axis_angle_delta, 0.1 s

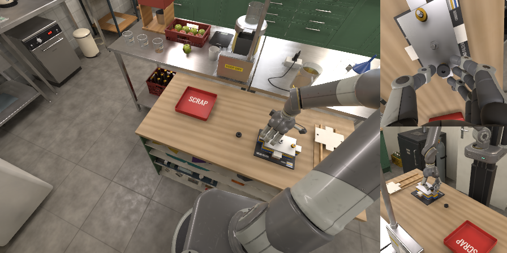R 553 -116 965, 0 0 -100, -86 51 0, 39, tips 0 -30 176, 30 23 177, 0 32 179, -30 21 176. Base. Camera 8 175 1729, 53 14 -83, 26 -97 0

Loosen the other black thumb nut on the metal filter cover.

position: 0.0 0.0 0.2; rotation: 0.00 0.00 -1.00 18.0; gripper: 4.4; thumb: 0.0 -0.4 0.0; index: 0.0 0.8 0.2; middle: 0.0 0.1 0.0; ring: 0.0 0.9 0.2
base: 0.0 0.0 0.0
